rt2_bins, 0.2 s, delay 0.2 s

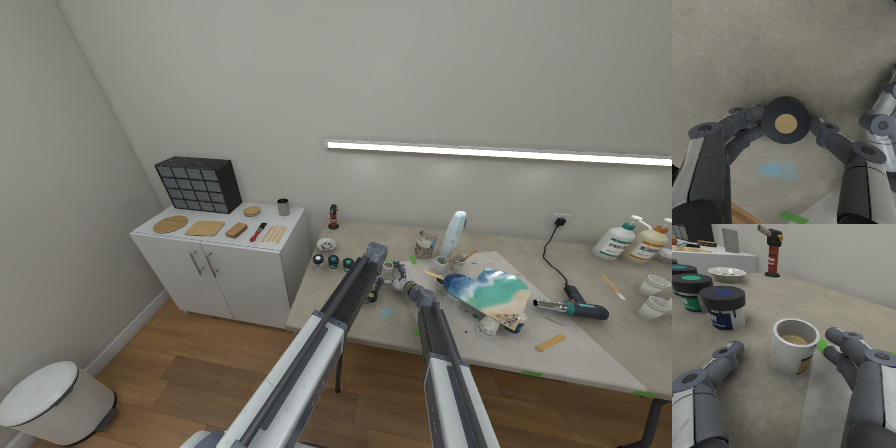R 821 -86 24, 79 56 -26, 61 -77 19, 90, tips 0 -54 146, 12 53 147, -12 53 147. L 671 -20 16, 0 0 -100, 77 -63 0, 45, tips 0 35 145, 12 -28 146, -12 -27 146. Camera 48 16 807, 81 15 -57, 18 -98 0

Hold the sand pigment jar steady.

0 128 128 128 128 128 128 118 128 147 128 128 135 128 128 114 128 128 128 128 128 128 128 193 128 128 128 128 128 128 128 128 128
